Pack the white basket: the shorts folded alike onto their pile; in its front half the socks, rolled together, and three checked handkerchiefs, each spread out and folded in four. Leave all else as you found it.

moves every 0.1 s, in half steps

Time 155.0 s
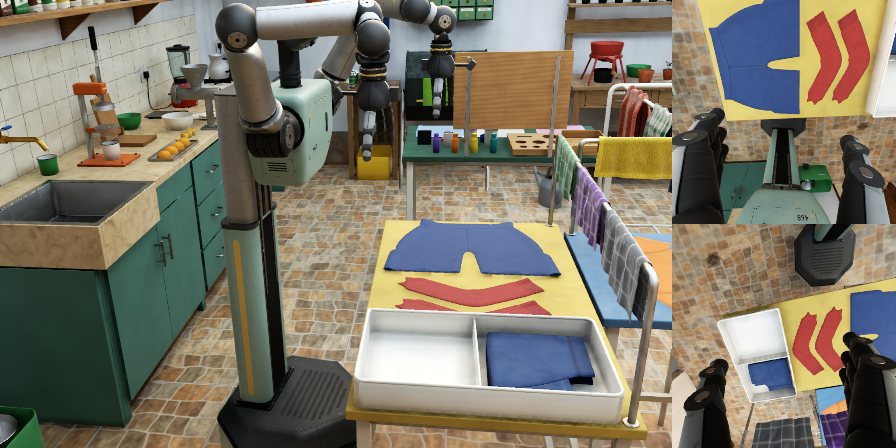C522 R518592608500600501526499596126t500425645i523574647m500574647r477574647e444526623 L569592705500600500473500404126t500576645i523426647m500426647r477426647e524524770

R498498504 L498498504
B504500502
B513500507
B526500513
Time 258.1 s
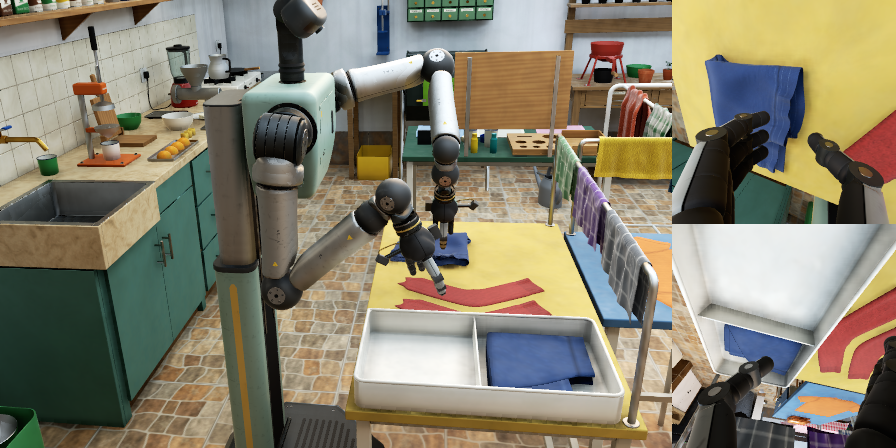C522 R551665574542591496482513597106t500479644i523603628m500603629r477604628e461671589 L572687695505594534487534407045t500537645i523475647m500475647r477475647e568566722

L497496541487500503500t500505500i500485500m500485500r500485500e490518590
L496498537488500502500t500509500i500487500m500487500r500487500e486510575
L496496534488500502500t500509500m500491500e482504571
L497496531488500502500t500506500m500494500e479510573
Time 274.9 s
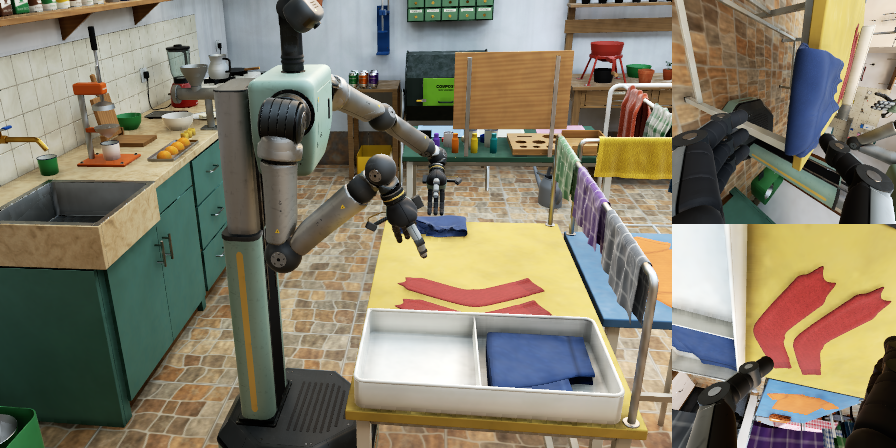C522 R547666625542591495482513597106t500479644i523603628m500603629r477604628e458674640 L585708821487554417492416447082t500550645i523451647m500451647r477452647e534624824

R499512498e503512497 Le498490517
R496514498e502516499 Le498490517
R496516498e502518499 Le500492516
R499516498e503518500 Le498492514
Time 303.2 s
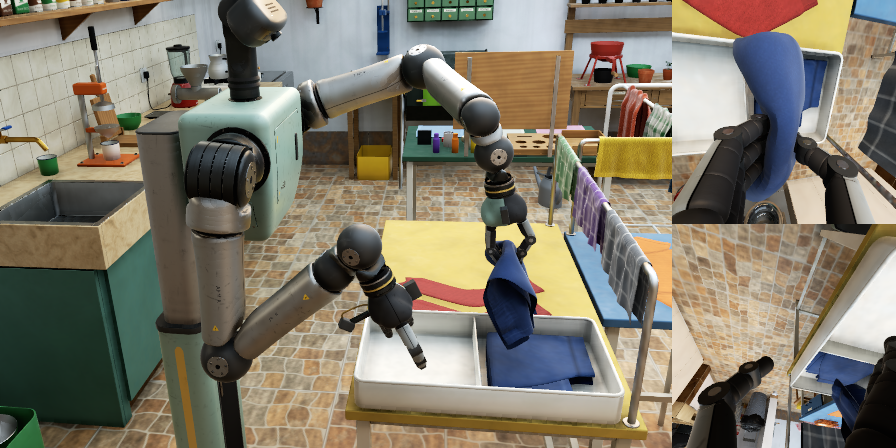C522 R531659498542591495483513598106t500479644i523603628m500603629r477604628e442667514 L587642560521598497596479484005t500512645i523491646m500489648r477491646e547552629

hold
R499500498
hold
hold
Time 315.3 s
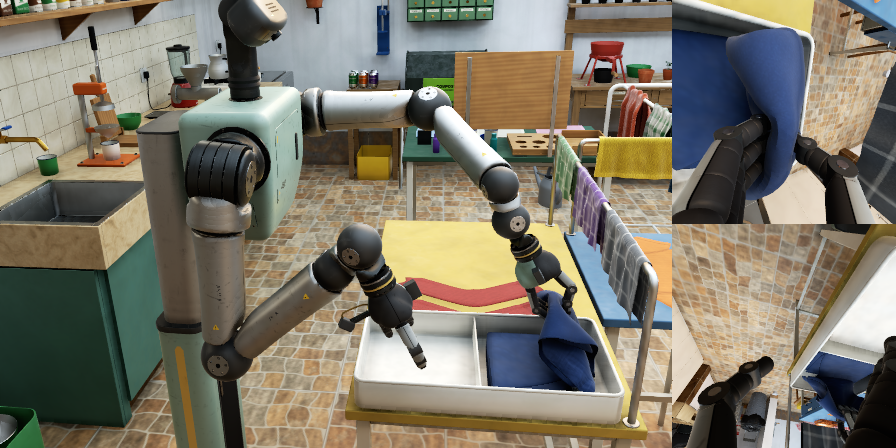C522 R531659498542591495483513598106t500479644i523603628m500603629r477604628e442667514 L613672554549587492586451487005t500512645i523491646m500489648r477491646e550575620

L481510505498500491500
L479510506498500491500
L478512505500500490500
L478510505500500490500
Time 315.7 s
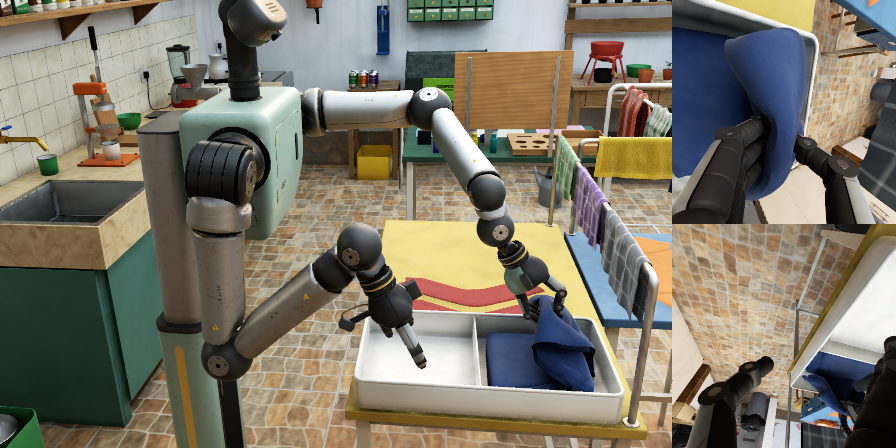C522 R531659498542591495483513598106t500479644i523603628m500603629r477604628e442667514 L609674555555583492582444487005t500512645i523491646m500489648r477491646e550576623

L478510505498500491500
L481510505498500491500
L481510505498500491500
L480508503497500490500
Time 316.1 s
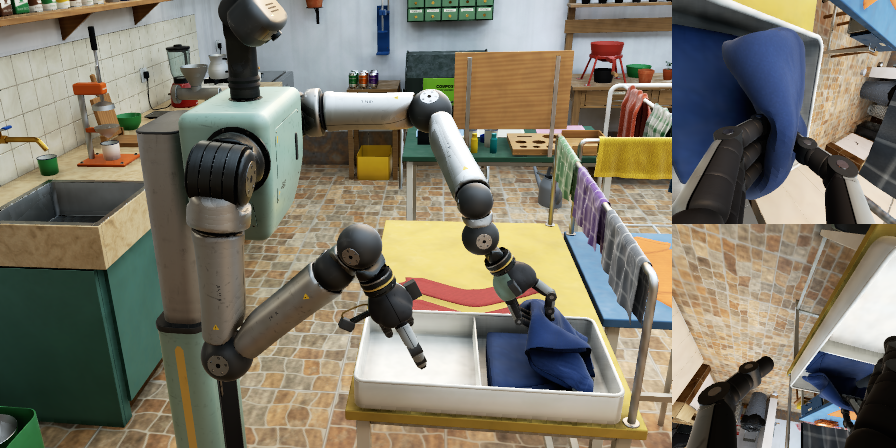C522 R531659498542591495483513598106t500479644i523603628m500603629r477604628e442667514 L605677556560579490578439488005t500512645i523491646m500489648r477491646e551577624

L481506505498500491500
L485504504501500494500
L494500502500500497500
hold
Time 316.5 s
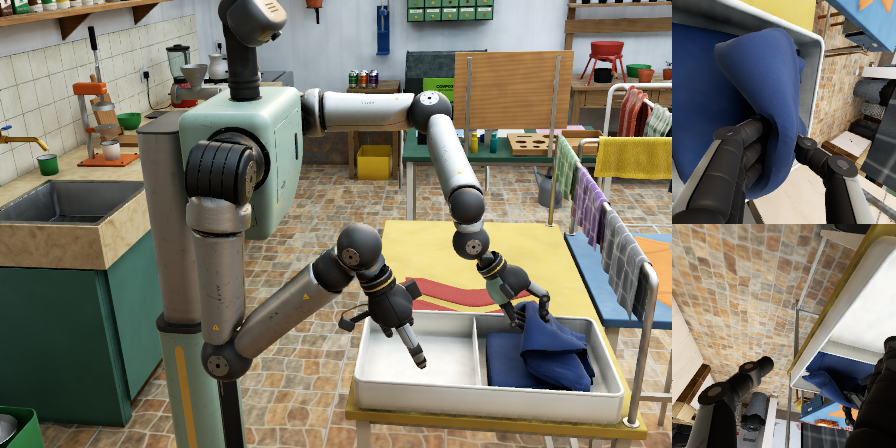C522 R531659498542591495483513598106t500479644i523603628m500603629r477604628e442667514 L603678556563577490576436488005t500512645i523491646m500489648r477491646e551578624

hold
hold
hold
L500498500
L502498499
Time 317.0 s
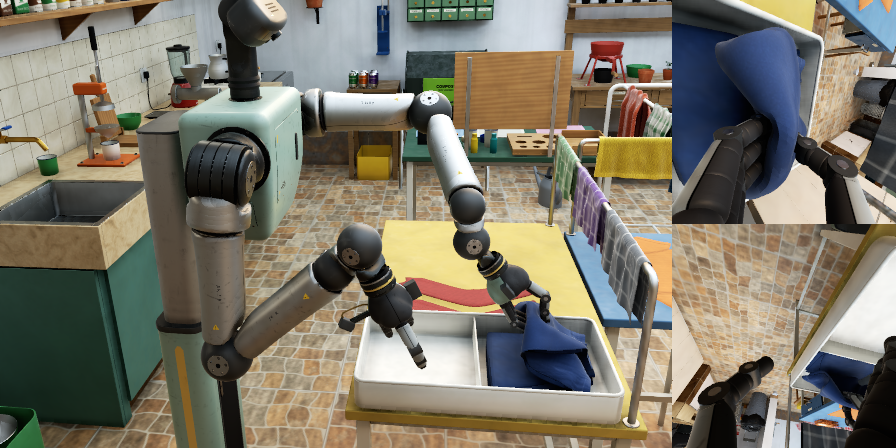C522 R531659498542591495483513598106t500479644i523603628m500603629r477604628e442667514 L603678556563577490576436488005t500512645i523491646m500489648r477491646e551578624

hold
hold
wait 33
L490502503499500498500
L483506504499500496500
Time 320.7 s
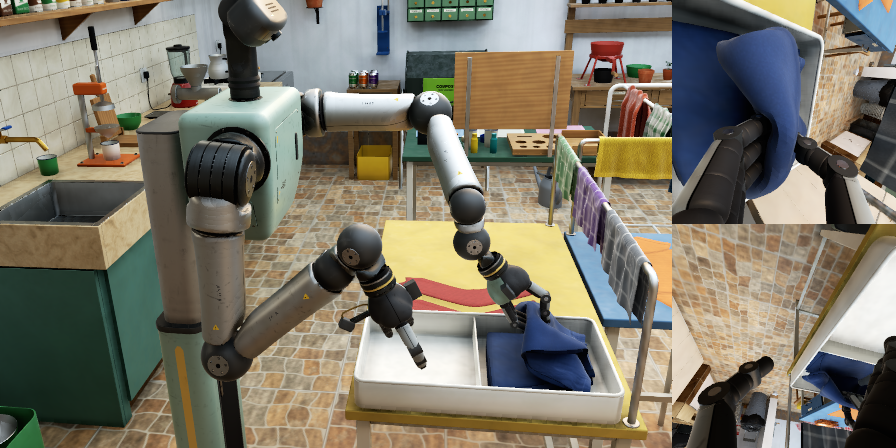C522 R531659498542591495483513598106t500479644i523603628m500603629r477604628e442667514 L603678556564577490576436488005t500512645i523491646m500489648r477491646e551578624

L479508506498500494500
L481508505498500494500
L480510503501500494500
L480510503501500494500
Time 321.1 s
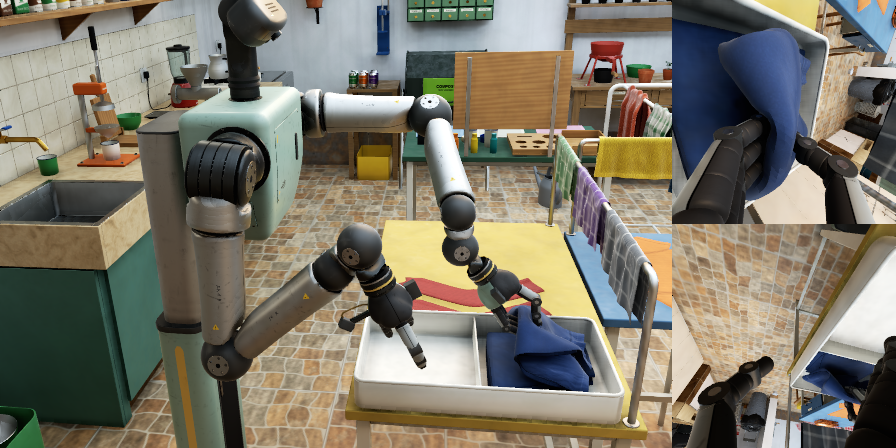C522 R531659498542591495483513598106t500479644i523603628m500603629r477604628e442667514 L599680556567574489573432489005t500512645i523491646m500489648r477491646e551580624

L480510503499500496500
L481510505499500496500
L481510505498500494500
L479510506498500494500
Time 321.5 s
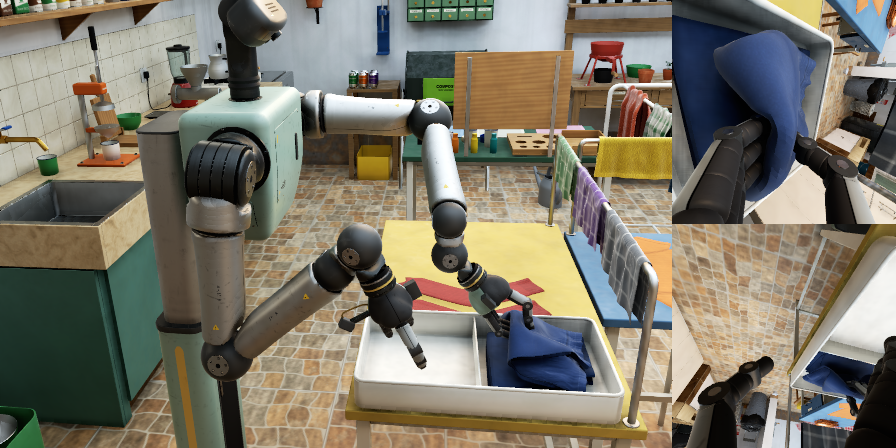C522 R531659498542591495483513598106t500479644i523603628m500603629r477604628e442667514 L595683557569571489570430489005t500512645i523491646m500489648r477491646e551582623

L481508505
L483508504500500497500e496504488
L483510504e497506490
L481510505
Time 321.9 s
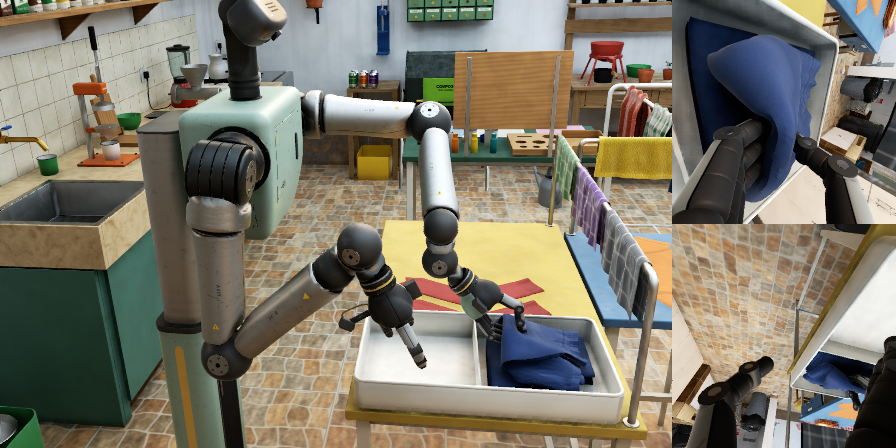C522 R531659498542591495483513598106t500479644i523603628m500603629r477604628e442667514 L591685557571569489568428489005t500512645i523491646m500489648r477491646e550584622

L481510505
L481510505
L483510504
L483508504
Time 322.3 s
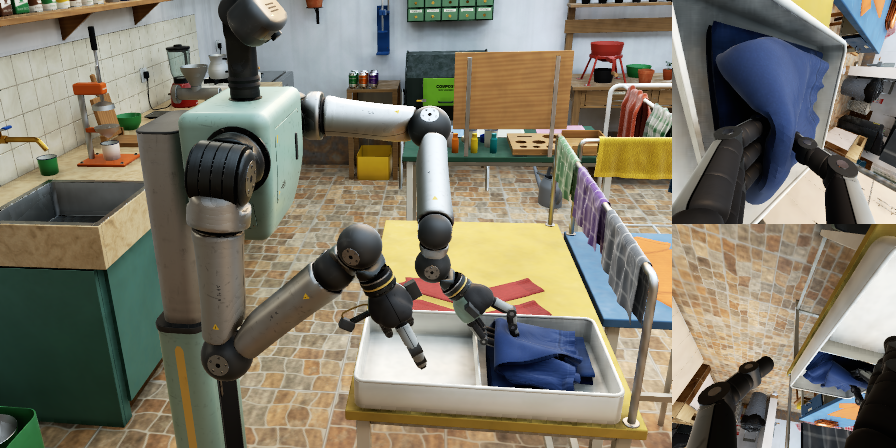C522 R531659498542591495483513598106t500479644i523603628m500603629r477604628e442667514 L588688558571569489568428489005t500512645i523491646m500489648r477491646e550586621

L488504504
hold
hold
L498498501
L498498501501500502500
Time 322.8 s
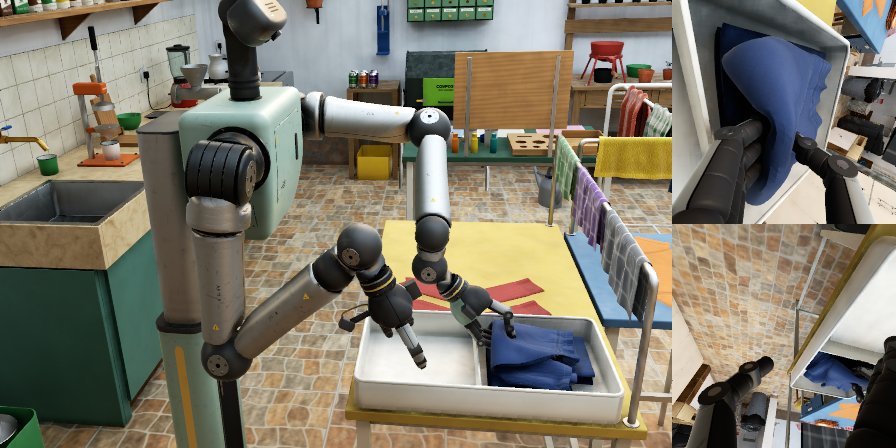C522 R531659498542591495483513598106t500479644i523603628m500603629r477604628e442667514 L586689558571569489568428489005t500512645i523491646m500489648r477491646e550587621

L501500502502500506500
L504502502502500512500
L505504503501500514500
L507504502503500513500
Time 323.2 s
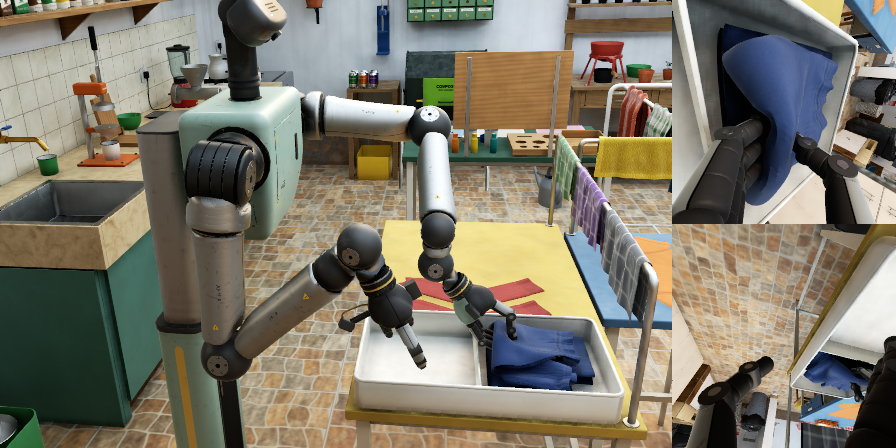C522 R531659498542591495483513598106t500479644i523603628m500603629r477604628e442667514 L587690558566575490574433488005t500512644i523491646m500489648r477491646e550586623

L507502502502500512500
L506502501500500513500
L507502502501500514500
L507504502503500513500
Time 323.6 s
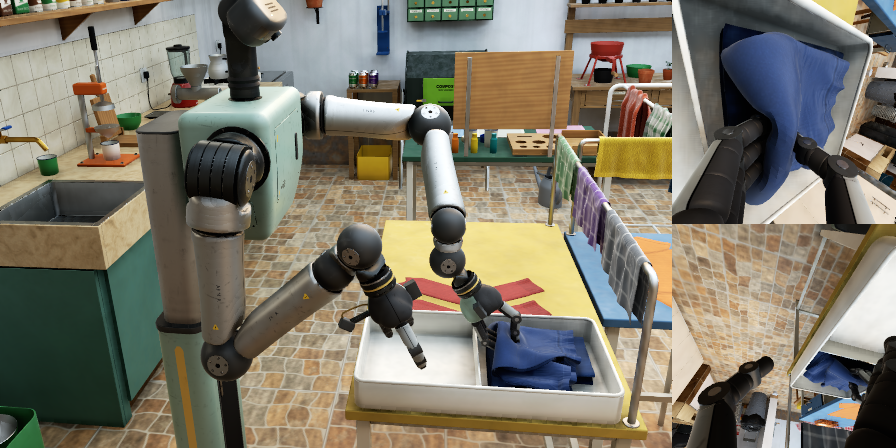C522 R531659498542591495483513598106t500479644i523603628m500603629r477604628e442667514 L589691558558581491580441487005t500512644i523491646m500489648r477491646e551585624

hold
L498500501500500503500
hold
hold
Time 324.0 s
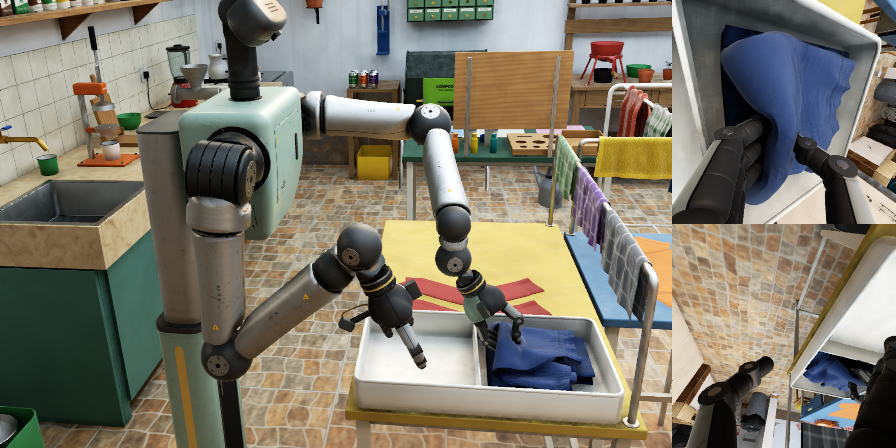C522 R531659498542591495483513598106t500479644i523603628m500603629r477604628e442667514 L589692558555583491582444487005t500512644i523491646m500489648r477491646e551585624

Lt500504500i500499501m500501499r500499501
Lt500507501
Lt500512503
Lt500512503
Lt500512503
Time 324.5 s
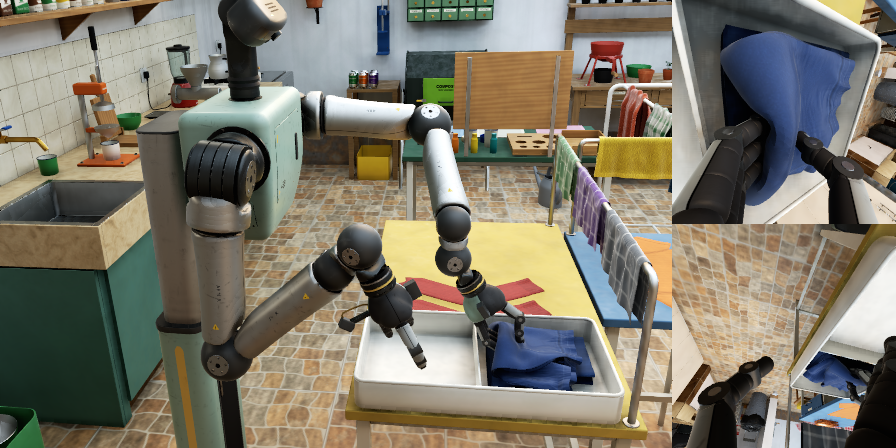C522 R531659498542591495483513598106t500479644i523603628m500603629r477604628e442667514 L589692558555583491582444487014t500521647i523490647m500490647r477490647e551585624

Lt500512502
Lt500512502
Lt500512501
Lt500512501
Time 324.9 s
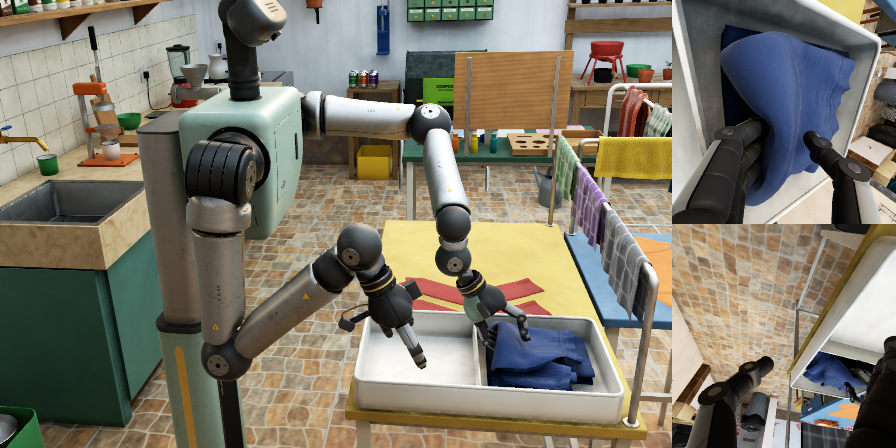C522 R531659498542591495483513598106t500479644i523603628m500603629r477604628e442667514 L589692558555583491582444487027t500534649i523490647m500490647r477490647e551585624

Lt500512500
Lt500511500
Lt500510499
L497498503501500502500t500509499
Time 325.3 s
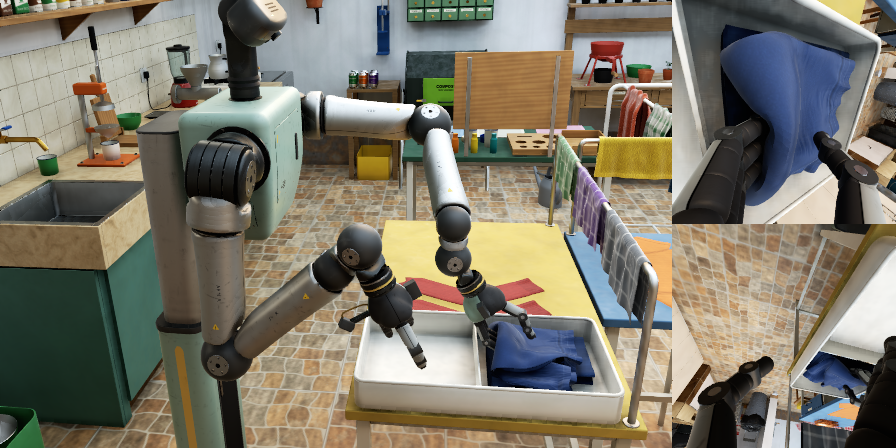C522 R531659498542591495483513598106t500479644i523603628m500603629r477604628e442667514 L589692558555583491582444487039t500546649i523490647m500490647r477490647e551585624

L490496503502500509500t500508498
L483496504503498516500t500508498
L481496505502498522500t500508498
L479496506503500523500t500508498
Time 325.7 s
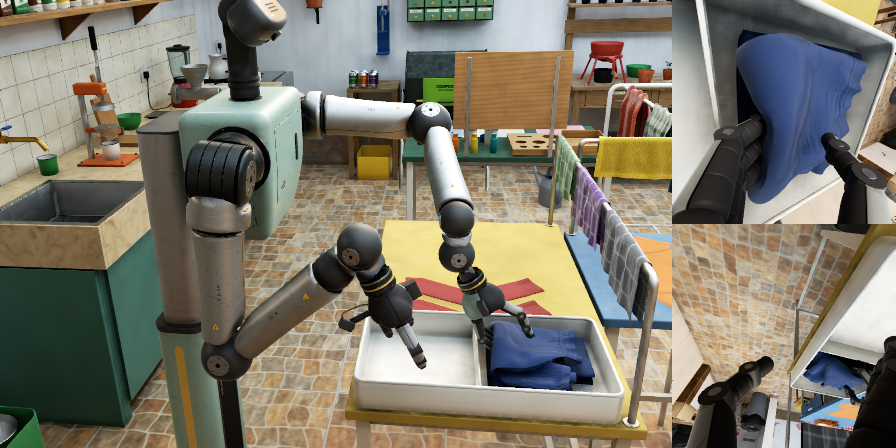C522 R531659498542591495483513598106t500479644i523603628m500603629r477604628e442667514 L586692559546589493588454487047t500555647i523490647m500490647r477490647e551585625

L479494506503500520500t500507498
L478496505502500519500e499492496
L478496505503500516500
L480494503502500512500
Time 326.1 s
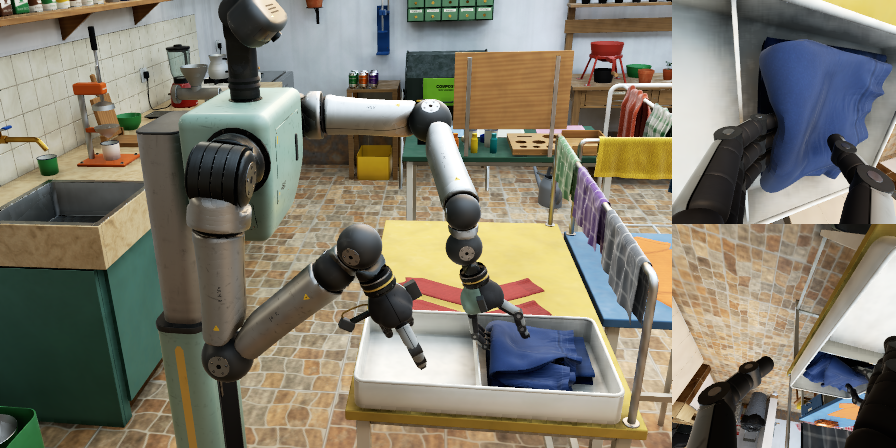C522 R531660498542591495483513598106t500479644i523603628m500603629r477604628e442667514 L582691560534594495593466486053t500561646i523490647m500490647r477490647e551583625

L480492503501500507500
L478492505501500507500
L478488505501500507500
L477486506501500504500
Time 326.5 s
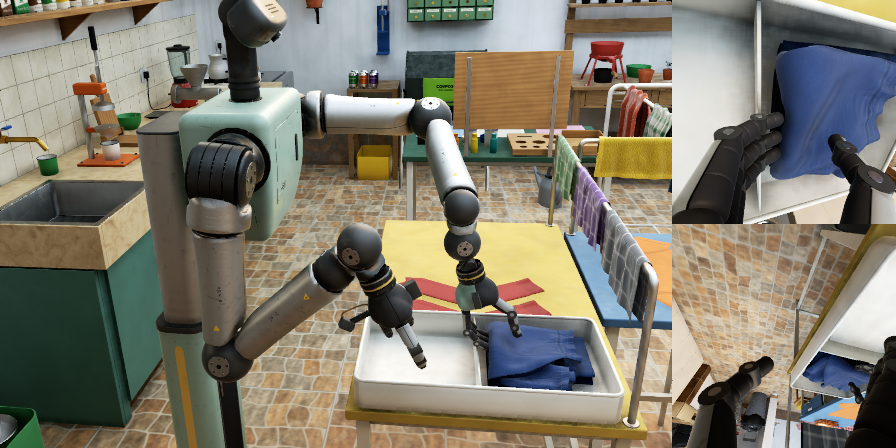C522 R531659498542591495483513598106t500479644i523603628m500603629r477604628e442667514 L578690560528596496595472485054t500561645i523490647m500490647r477490647e551582626

L475478507
L474470506501500502500
L473462504
L471456505
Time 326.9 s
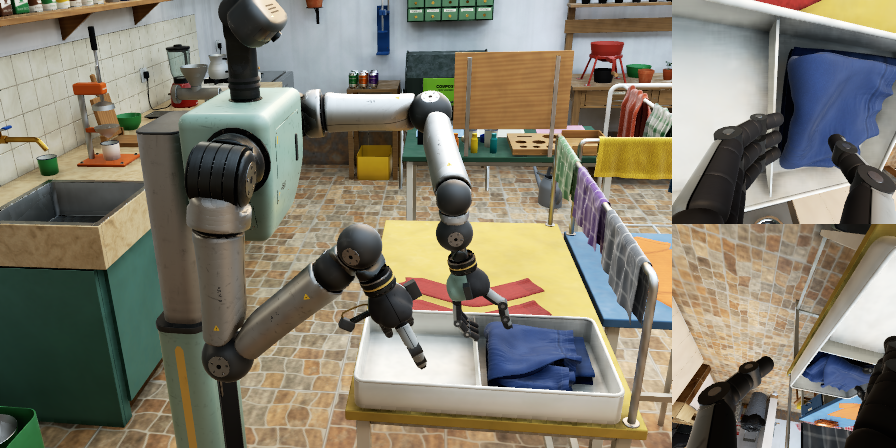C522 R531659498542591495483513598106t500479644i523603628m500603629r477604628e442667514 L572684561526597496595474485054t500561645i523490647m500490647r477490647e551578628

L471454508
L473456511
L473454517
L472450523
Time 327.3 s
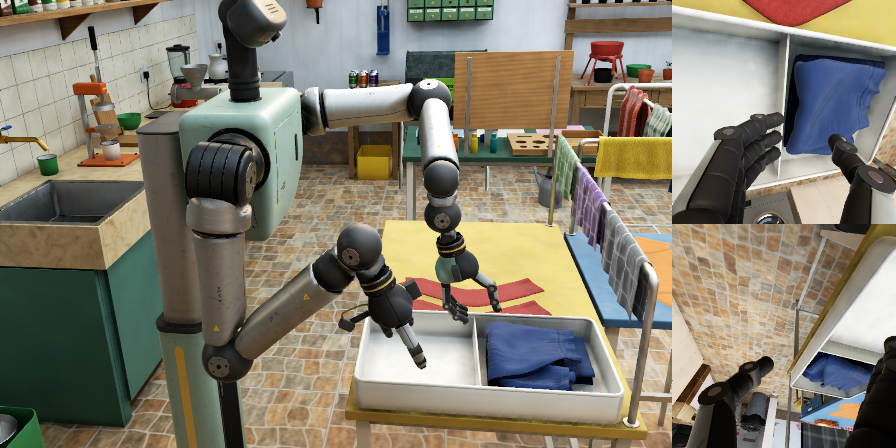C522 R531659498542591495483513598106t500479644i523603628m500603629r477604628e442667514 L566674564526596496595474485054t500561645i523490647m500490647r477490647e551571632

L473448530
L473444534e496460534
L473440537e492448535
L476444537e487436531
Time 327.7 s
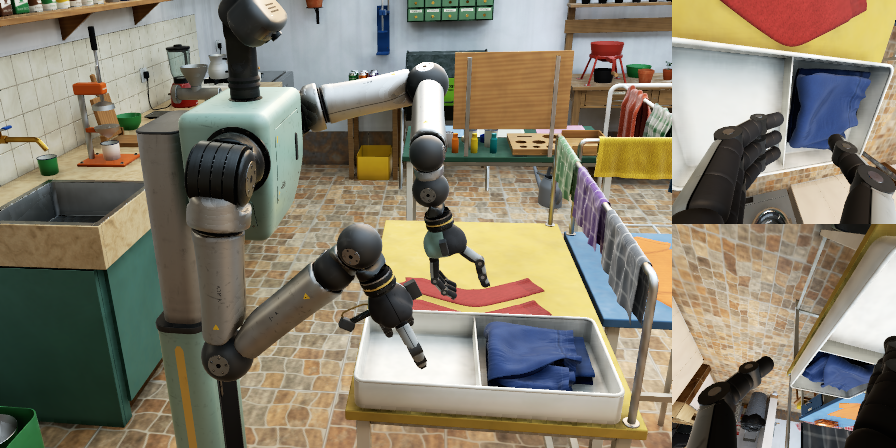C522 R531659498542591495483513598106t500479644i523603628m500603629r477604628e442667514 L560661571526596496595474485054t500561645i523490647m500490647r477490647e550562639

L483466524e489454519
L493488508e497484505
hold
L500500500
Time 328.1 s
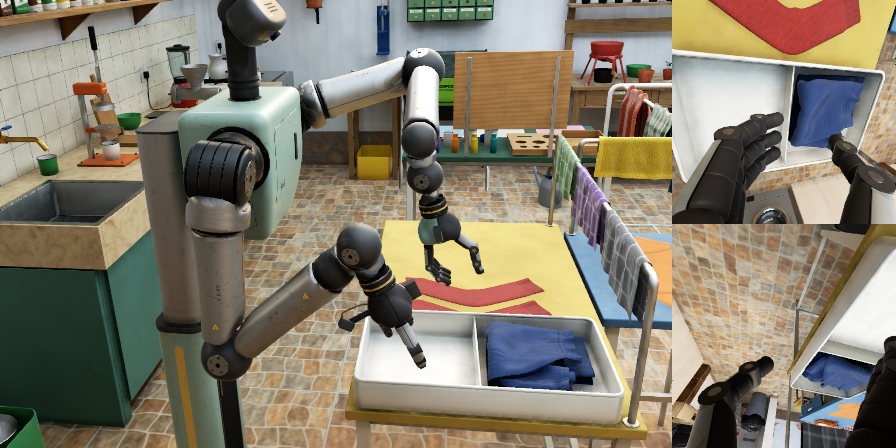C522 R531659498542591495483513598106t500479644i523603628m500603629r477604628e442667514 L558657574526596496595474485054t500561645i523490647m500490647r477490647e549556641

hold
hold
L519506495499500506500
L543516486499500508500
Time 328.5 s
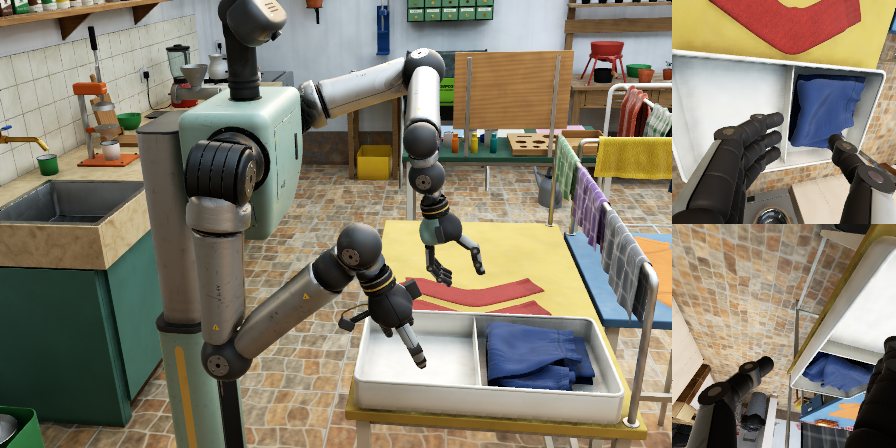C522 R531659498542591495483513598106t500479644i523603628m500603629r477604628e442667514 L560658573524597497596475485054t500561645i523490647m500490647r477490647e549557641

L552524484500500510500
L547526485500500510500
L542526485500500510500
L538526487502500509500
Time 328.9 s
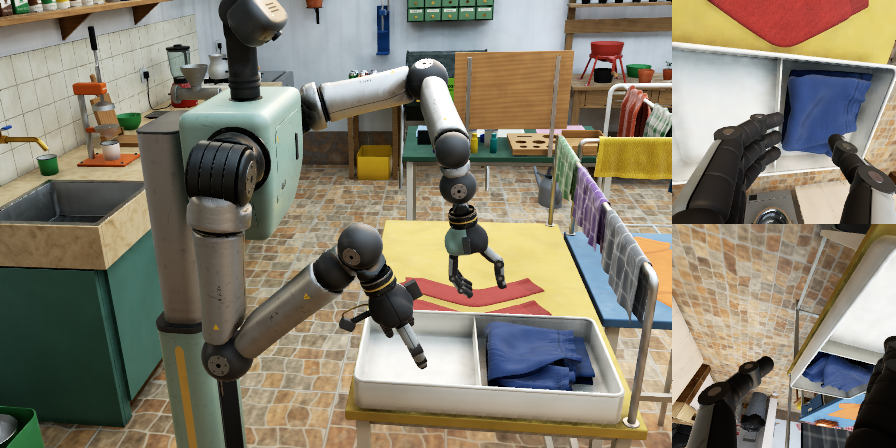C522 R531659498542591495483513598106t500479644i523603628m500603629r477604628e442667514 L571664569516599497598484485054t500561645i523490647m500490647r477490647e550562638

L536530487502502509500
L534532488499502508500
L531534488499500508500
L530536489502500509500
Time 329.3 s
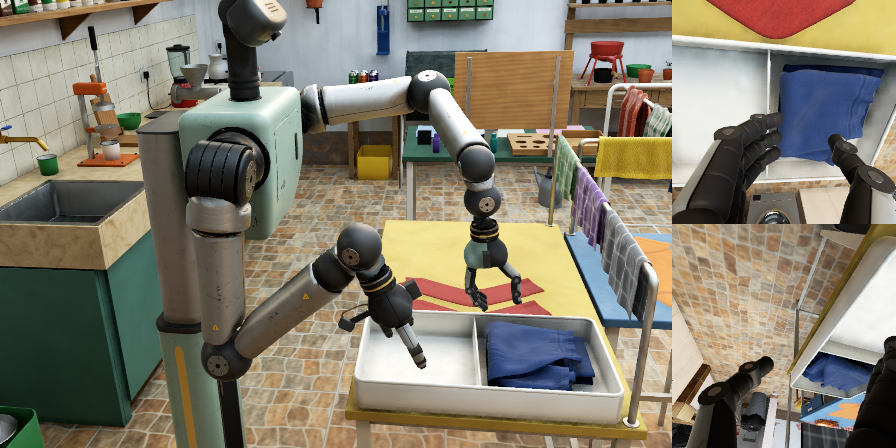C522 R531659498542591495483513598106t500479644i523603628m500603629r477604628e442667514 L578671566509600498598491484054t500561645i523490647m500490647r477490647e551569632

L527540489502500509500
L525544490501500507500
L522546490501500507500
L521542491501500507500
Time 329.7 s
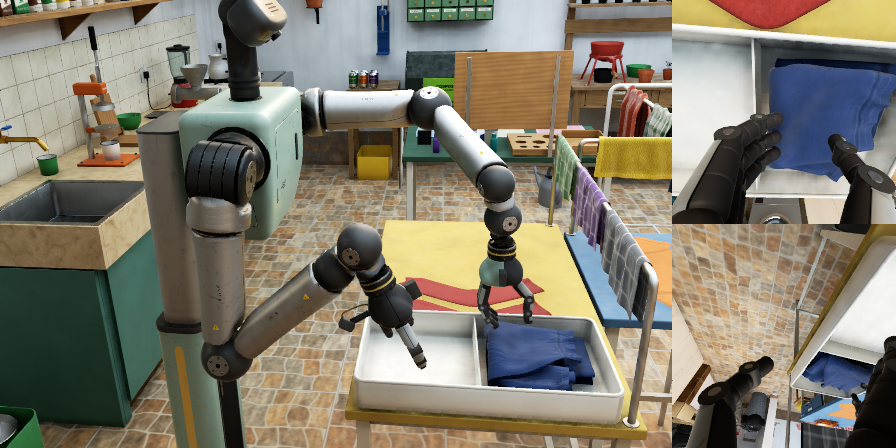C522 R531659498542591495483513598106t500479644i523603628m500603629r477604628e442667514 L584681563502600499599498484054t500561645i523490647m500490647r477490647e551577623

L511526494
hold
hold
hold
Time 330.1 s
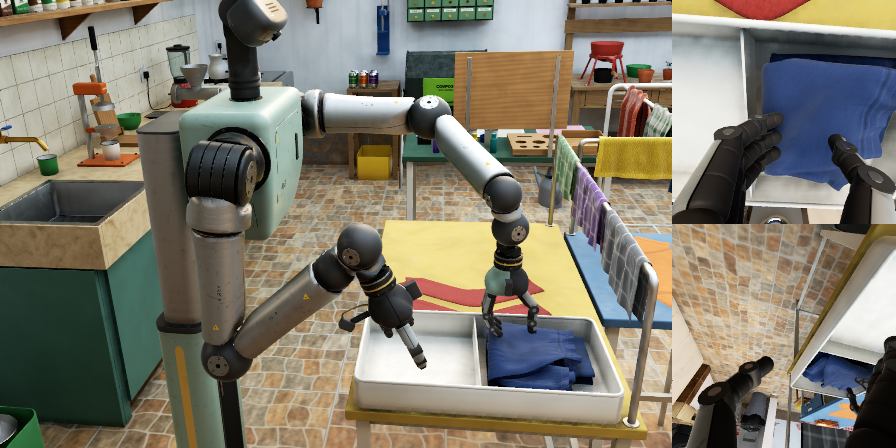C522 R531659498542591495483513598106t500479644i523603628m500603629r477604628e442667514 L586685562500600499599500484054t500561645i523490647m500490647r477490647e550580620

L500498503
L500504503
L497508503
L497508503
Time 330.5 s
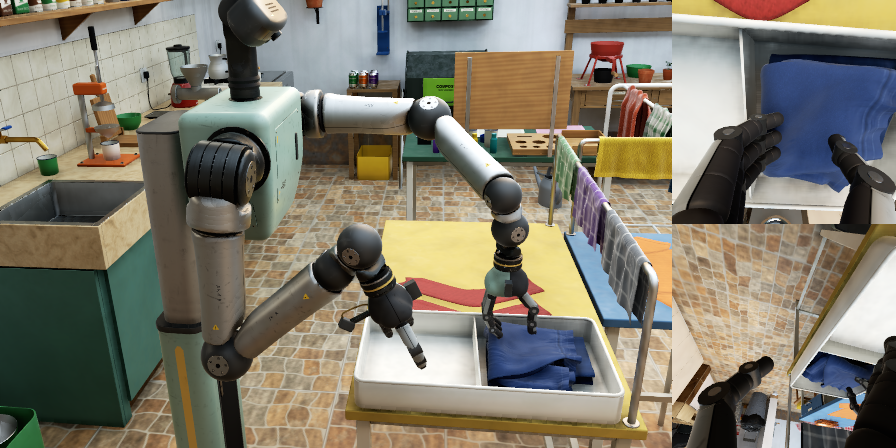C522 R531659498542591495483513598106t500479644i523603628m500603629r477604628e442667514 L586686563500600499599500484054t500561645i523490647m500490647r477490647e550580620

L497508503
L498510501
L498510501
L497510503
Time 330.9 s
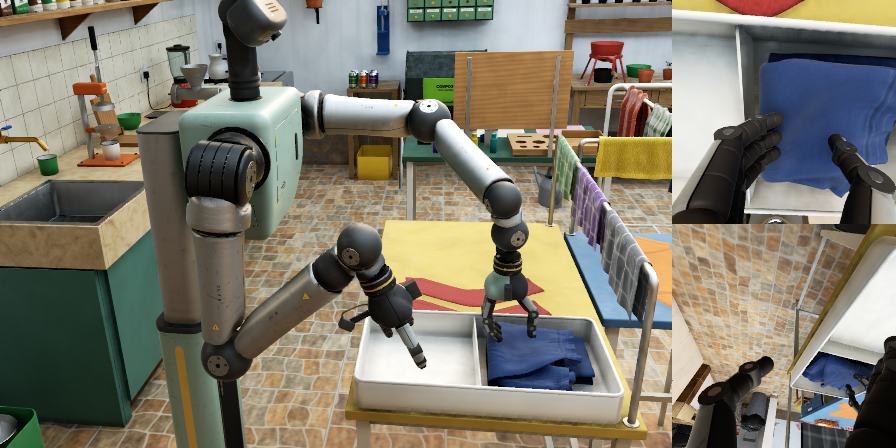C522 R531659498542591495483513598106t500479644i523603628m500603629r477604628e442667514 L586688562500600499599500484054t500561645i523490647m500490647r477490647e550582619

L498508504
L500508503
L498508501
L497510503
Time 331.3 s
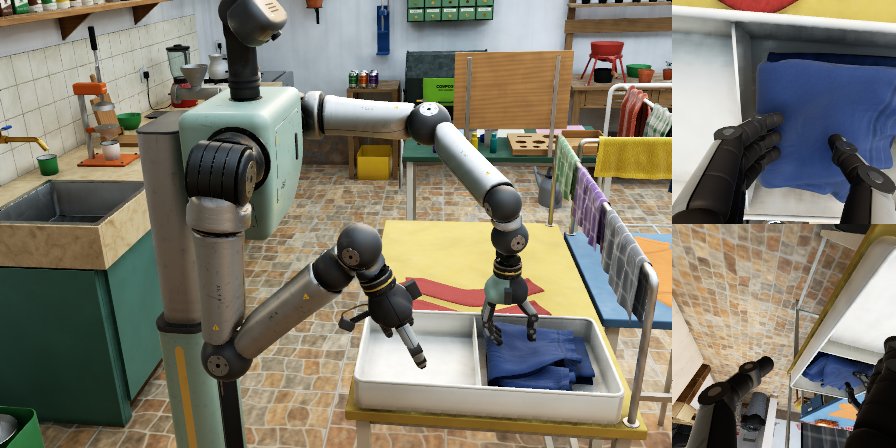C522 R531659498542591495483513598106t500479644i523603628m500603629r477604628e442667514 L586690563500600499599500484054t500561645i523490647m500490647r477490647e550583619

L497510503
L497508503
L497508503
L500508503
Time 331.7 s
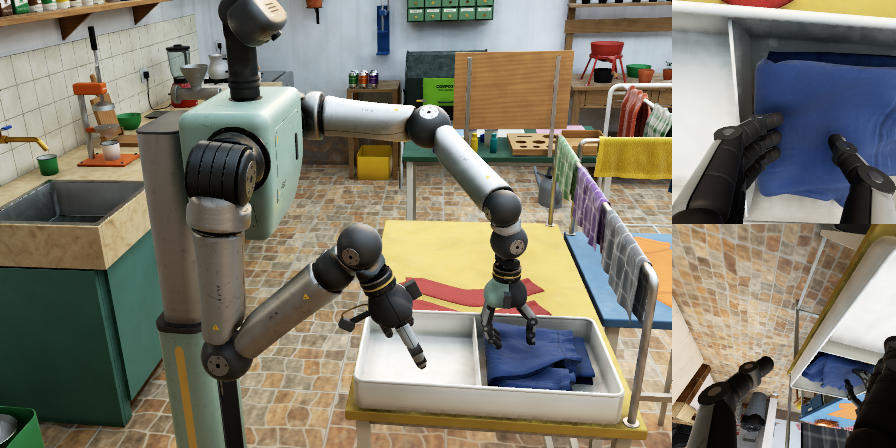C522 R531659498542591495483513598106t500479644i523603628m500603629r477604628e442667514 L586693563500600499599500484054t500561645i523490647m500490647r477490647e549585618

L500508503
L498508501
L498510501
L497510503
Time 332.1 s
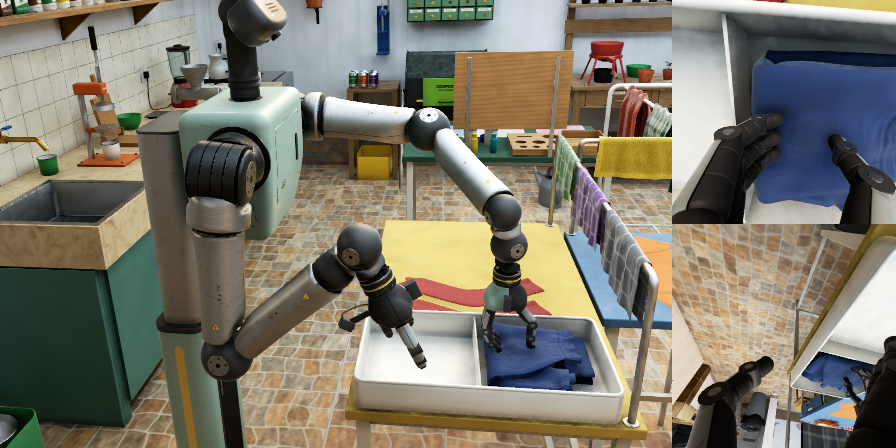C522 R531659498542591495483513598106t500479644i523603628m500603629r477604628e442667514 L586695563500600499599500484054t500561645i523490647m500490647r477490647e549587618

L497510503
L497508503502500499500
L498510501
L498510501
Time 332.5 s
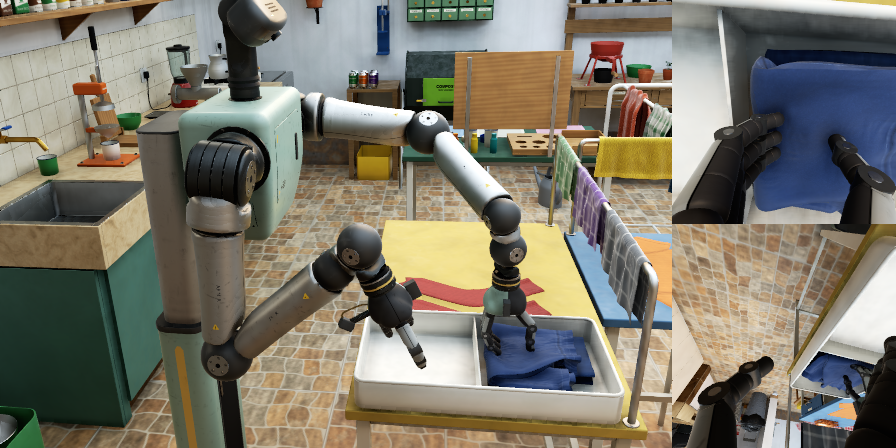C522 R531659498542591495483513598106t500479644i523603628m500603629r477604628e442667514 L586697563500600500599500484054t500562645i523491646m500490647r477490647e549588617

L498498501
L498496504
hold
L498500501
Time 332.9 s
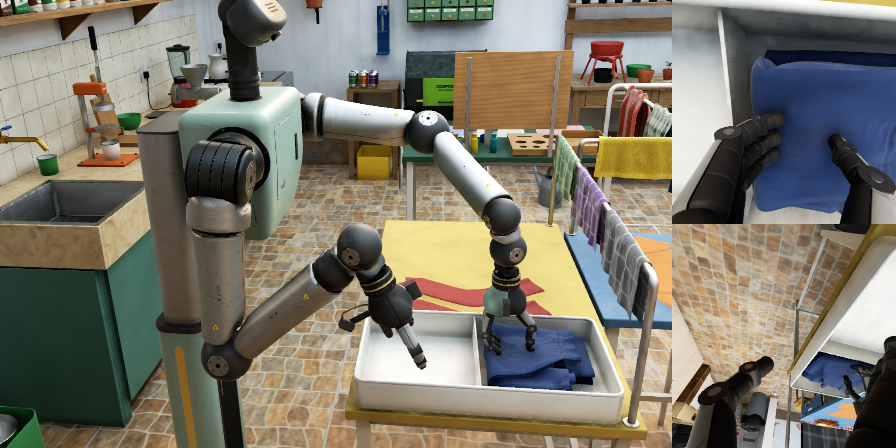C522 R531660498542591495483513598106t500479644i523603628m500603629r477604628e442667514 L586697563500600500599500484054t500562645i523491646m500490646r477490647e549588617

hold
hold
L495472504
L491444505
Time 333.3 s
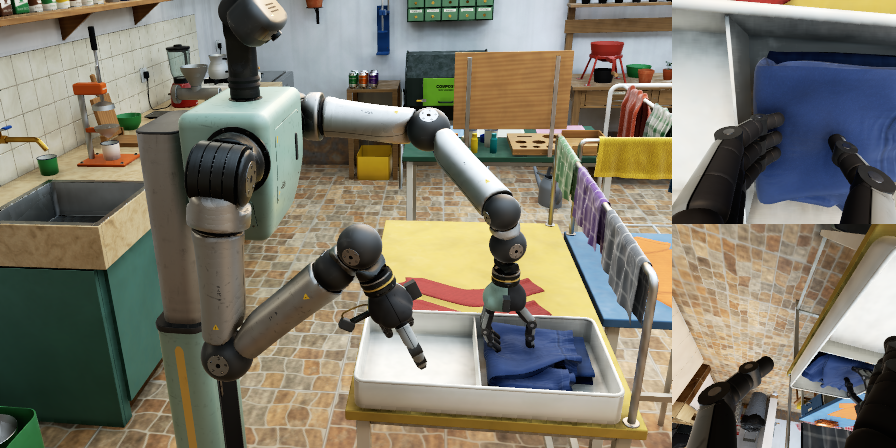C522 R531660498542591495483513598106t500479644i523603628m500603629r477604628e442667514 L586693563501600500599499484054t500562645i523491647m500490647r477490647e549586618

L486436508
L479442512500502500500
L470448517499506498500
L476470514
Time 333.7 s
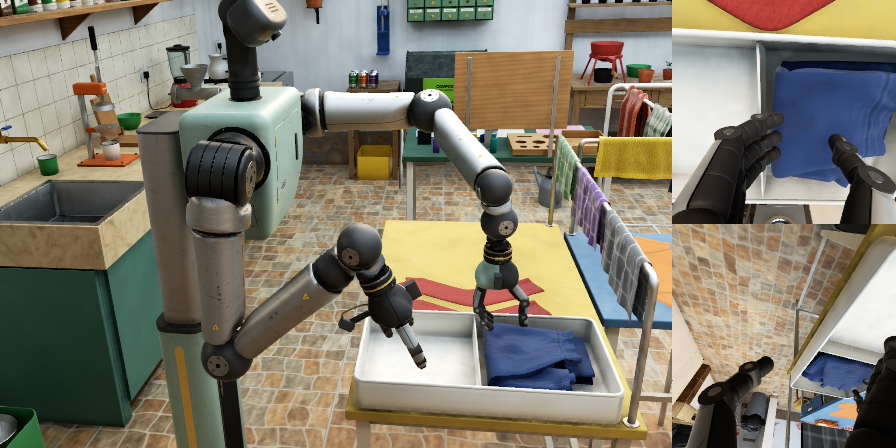C522 R531659498542591495483513598106t500479644i523603628m500603629r477604628e442667514 L582682565501600500598499482054t500562645i523491647m500490647r477490647e551577625

hold
hold
hold
B501504500
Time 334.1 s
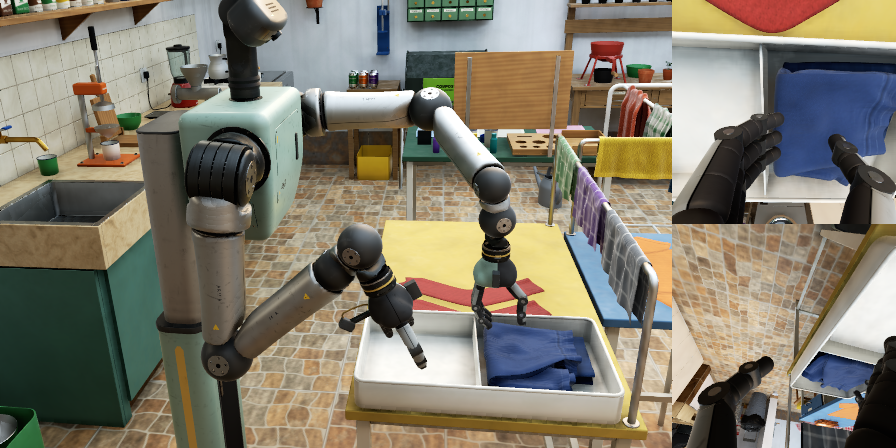C522 R531660498542591495483513598106t500479644i523603628m500603629r477604628e442667514 L581681565501600500598499482054t500562645i523491647m500490647r477490647e551576626

L497498503 B503513500
B506525500
B508537501
B511547501
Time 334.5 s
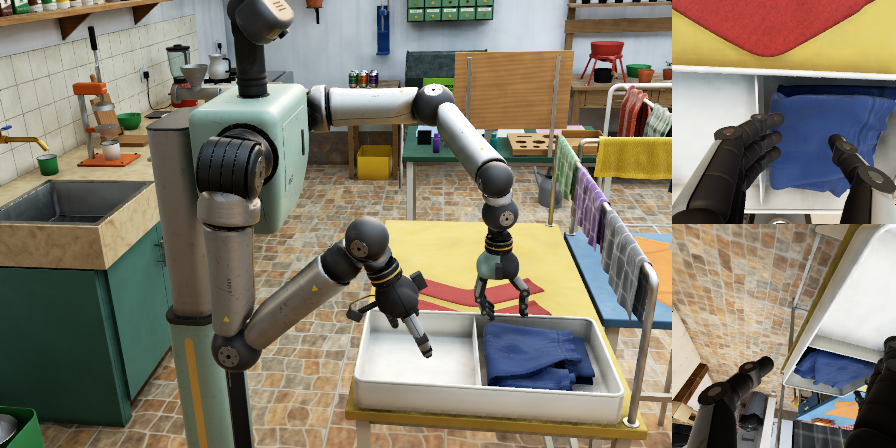C522 R536660509542591495483513598106t500479644i523603628m500603629r477604628e446667523 L585681577501600500598499482054t500562645i523491647m500490647r477490647e555576636

B512554501
B513559501
B514561501
B514561501
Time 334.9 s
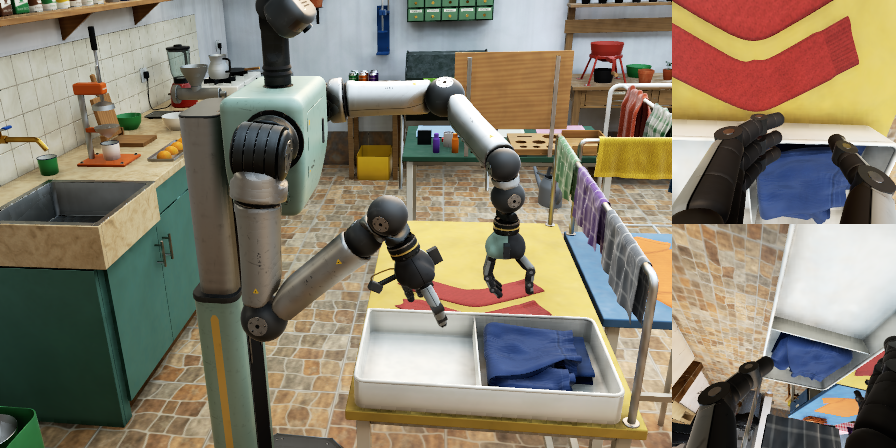C522 R546659535542591495483513598106t500479644i523603628m500603629r477604628e456667548 L596681603501600499598499482054t500562645i523491647m500490647r477490647e565576661

B513558501
B513555502
B511548501
B509539501
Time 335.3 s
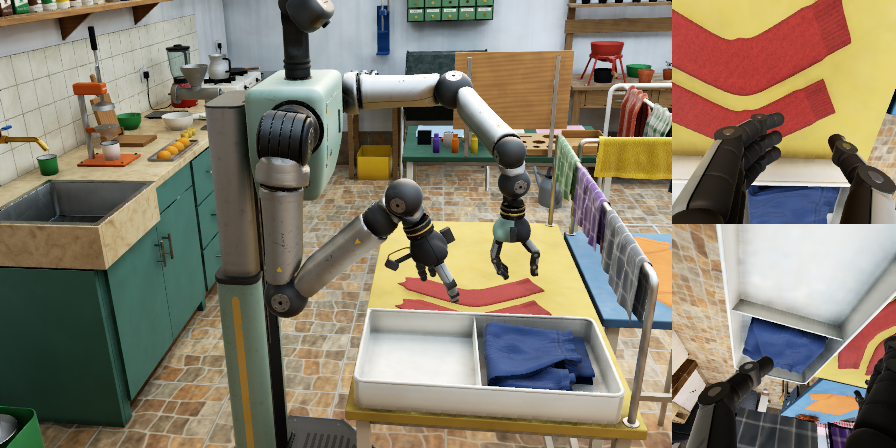C522 R556659558542591495482514597106t500479644i523603628m500603629r477604628e465667570 L605681626501600499598499482054t500562645i523491647m500490647r477490647e574576684

B506529500
B504516500
hold
hold
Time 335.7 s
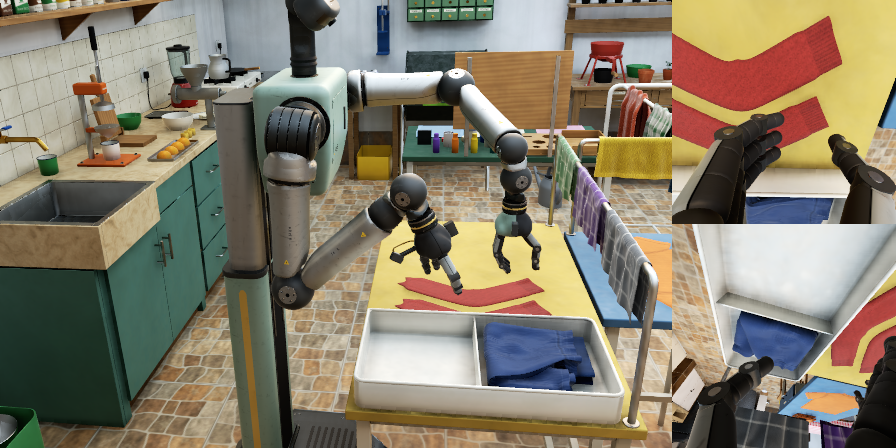C522 R558659563542591495482514597106t500479644i523603628m500603629r477604628e468667579 L607681632501600499598499482054t500562645i523491647m500490647r477490647e577576692

hold
hold
hold
hold
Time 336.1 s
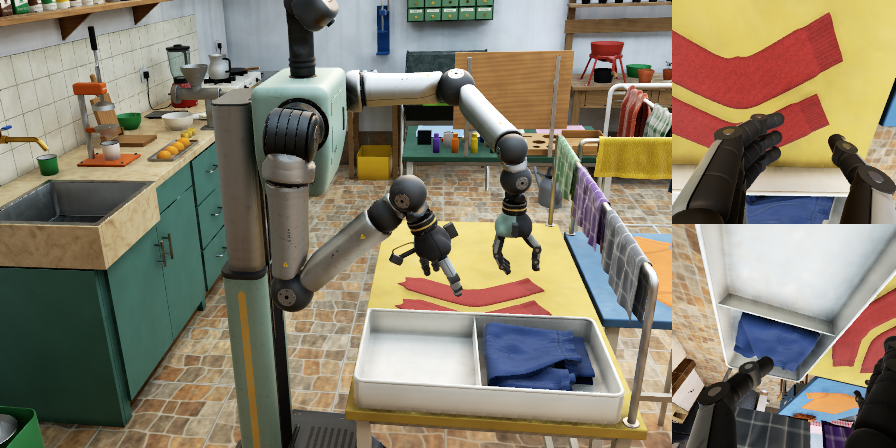C522 R558659562542591495482513598106t500479644i523603628m500603629r477604628e468667578 L607681631501600500598499482054t500562645i523491647m500490647r477490647e577576692

B500506500
B500518499
B499530498
B499531498
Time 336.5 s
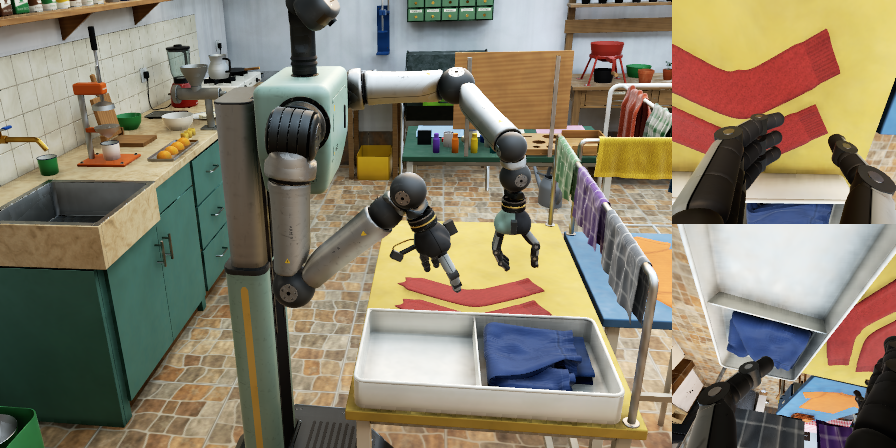C522 R558660570542591496482513598106t500479644i523603628m500603629r477604628e469667585 L608681639501600500598499482054t500562645i523491647m500490647r477490647e578576699

B500519499
hold
L495498481
hold
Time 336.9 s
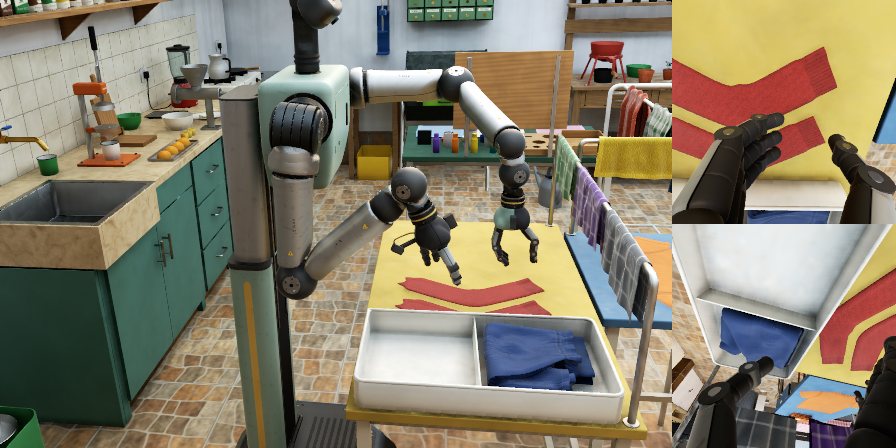C522 R559660574542591495483513598106t500479644i523603628m500603629r477604628e470667590 L608681642501600499598499482054t500562645i523491647m500490647r477490647e579576703

hold
hold
hold
hold
